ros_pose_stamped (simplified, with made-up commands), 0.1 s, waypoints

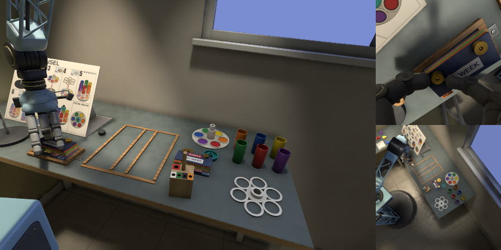R 643 233 853, -7 -4 -100, -82 -56 8, 24, tips 0 -25 158, 30 124 157, 0 22 160, -30 122 159. Camera 55 -239 1268, 88 -4 -48, 1 -100 9
pose: {position: {x: 0.6431, y: 0.2325, z: 0.8534}, orientation: {x: 0.883, y: -0.468, z: -0.021, w: 0.035}}
gripper: {position: 0.0239}
thumb: {thumb_x: 0.0000, thumb_y: -0.0252, thumb_z: 0.1576}
index: {index_x: 0.0303, index_y: 0.1245, index_z: 0.1569}
middle: {middle_x: 0.0000, middle_y: 0.0221, middle_z: 0.1598}
ring: {ring_x: -0.0303, ring_y: 0.1222, ring_z: 0.1593}

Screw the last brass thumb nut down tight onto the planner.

pose: {position: {x: 0.6426, y: 0.2328, z: 0.8531}, orientation: {x: 0.922, y: -0.386, z: -0.016, w: 0.038}}
gripper: {position: 0.0230}
thumb: {thumb_x: 0.0000, thumb_y: -0.0252, thumb_z: 0.1575}
index: {index_x: 0.0303, index_y: 0.1244, index_z: 0.1570}
middle: {middle_x: 0.0000, middle_y: 0.0215, middle_z: 0.1597}
ring: {ring_x: -0.0303, ring_y: 0.1245, ring_z: 0.1570}
